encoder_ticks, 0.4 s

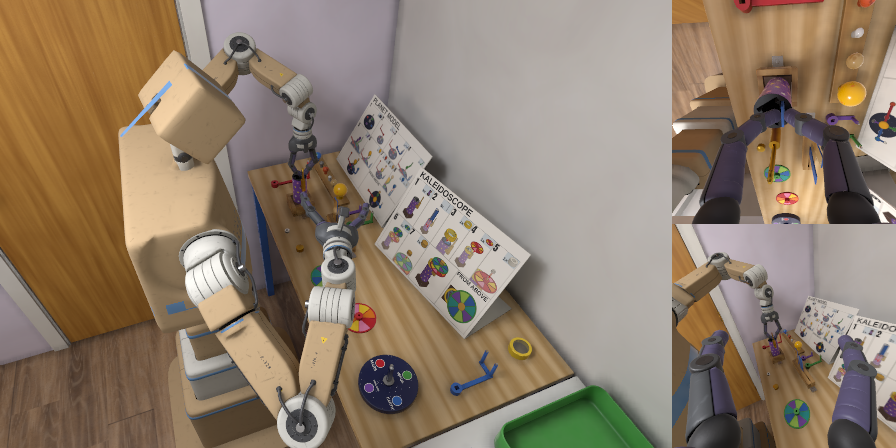R joints 27 56 3 144 -46 12 -164, 325 -125 403, 33 94 -7, 92 -34 -21, 126, tips 0 -74 146, 0 74 147. L joints 122 40 -126 109 -68 17 -24, 379 312 157, -2 0 -100, 100 2 -2, 2, tips 0 8 145, 0 -11 146. Torso joints 487. Base. Camera 37 -848 1098, 27 66 -70, 93 -35 2
2354,2690,2078,3689,1527,2181,182,126,0,-74,146,0,74,147,3431,2499,613,3286,1270,2243,1774,2,0,8,145,0,-11,146,487,0,0,2048

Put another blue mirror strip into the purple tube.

2353,2691,2079,3690,1527,2181,182,126,0,-74,146,0,74,147,3472,2479,632,3257,1235,2300,1760,21,0,19,146,0,-19,146,487,0,0,2048
